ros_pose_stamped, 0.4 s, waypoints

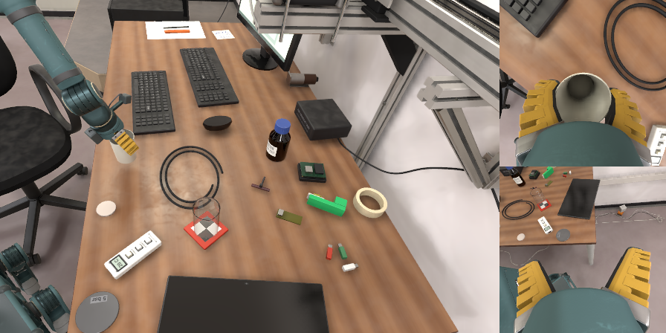R 401 -16 323, 42 65 -63, 85 -53 2, 87. L 118 583 109, 2 35 -94, 100 -5 0, 62. Camera 771 255 757, -37 58 -73, 77 63 11
right_pose: {position: {x: 0.4013, y: -0.0162, z: 0.3227}, orientation: {x: -0.787, y: -0.443, z: -0.379, w: 0.200}}
right_gripper: {position: 0.0870}
left_pose: {position: {x: 0.1176, y: 0.5829, z: 0.1094}, orientation: {x: -0.712, y: -0.680, z: -0.130, w: 0.121}}
left_gripper: {position: 0.0621}

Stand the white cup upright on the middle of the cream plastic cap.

right_pose: {position: {x: 0.4014, y: -0.0161, z: 0.3226}, orientation: {x: -0.787, y: -0.443, z: -0.379, w: 0.200}}
left_pose: {position: {x: 0.2198, y: 0.4975, z: 0.1094}, orientation: {x: -0.529, y: -0.830, z: -0.095, w: 0.149}}
left_gripper: {position: 0.0527}
